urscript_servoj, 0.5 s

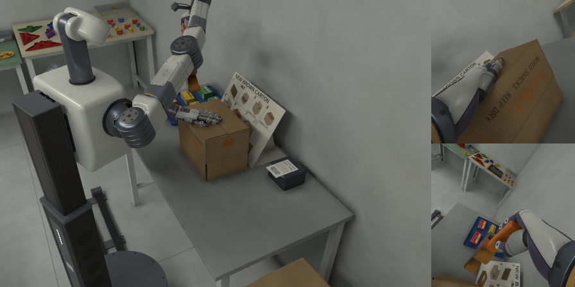R joints 109 -12 -91 24 -56 69 155, 659 161 495, -3 10 -99, 45 89 8, 16, tips 19 26 125, 23 57 126, 7 56 125, -10 43 56, -22 42 51. L joints 28 22 -49 109 36 -44 4, 504 -65 166, 24 -39 -89, -54 71 -45, 30, tips 56 -104 74, 26 -143 97, 4 -154 102, -18 -145 97, -40 -123 85. Torso joints 743. Base. Camera -506 -1063 1154, 60 54 -59, 67 -74 0
servoj([1.9091, -0.2109, -1.5925, 0.4258, -0.9729, 1.2045, 2.7001]) # right
rq_move(213) # right
set_thumb([0.019, 0.026, 0.125]) # right
set_index([0.023, 0.057, 0.126]) # right
set_middle([0.007, 0.056, 0.125]) # right
set_ring([-0.010, 0.043, 0.056]) # right
set_little([-0.022, 0.042, 0.051]) # right
servoj([0.4835, 0.3920, -0.8578, 1.8995, 0.6353, -0.7688, 0.0623]) # left
rq_move(176) # left
set_thumb([0.056, -0.104, 0.074]) # left
set_index([0.026, -0.143, 0.097]) # left
set_middle([0.004, -0.154, 0.102]) # left
set_ring([-0.018, -0.145, 0.097]) # left
set_little([-0.040, -0.123, 0.085]) # left
set_torso([0.743])
set_base([0.000, 0.000, 0.0000])

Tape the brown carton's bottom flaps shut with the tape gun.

servoj([1.9086, -0.2420, -1.5866, 0.3486, -0.9658, 1.2401, 2.6648]) # right
rq_move(253) # right
set_thumb([0.021, 0.072, 0.102]) # right
set_index([0.019, 0.032, 0.113]) # right
set_middle([0.005, 0.042, 0.117]) # right
set_ring([-0.011, 0.042, 0.056]) # right
set_little([-0.021, 0.041, 0.051]) # right
servoj([0.5013, 0.3839, -0.8754, 1.8682, 0.6583, -0.8136, 0.0639]) # left
rq_move(186) # left
set_index([0.026, -0.140, 0.100]) # left
set_middle([0.005, -0.148, 0.107]) # left
set_ring([-0.016, -0.134, 0.108]) # left
set_little([-0.040, -0.121, 0.087]) # left
set_base([0.000, 0.000, -0.0001])
